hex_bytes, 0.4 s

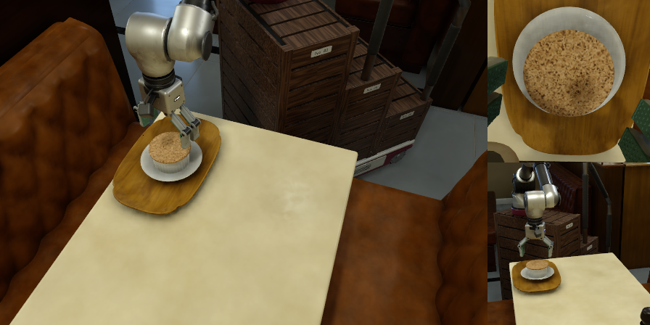R -170 659 660, 0 100 1, -83 -1 56, 112. Camera 764, 0 76 65, 100 0 0

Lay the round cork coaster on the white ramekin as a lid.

63387E50180080080000D
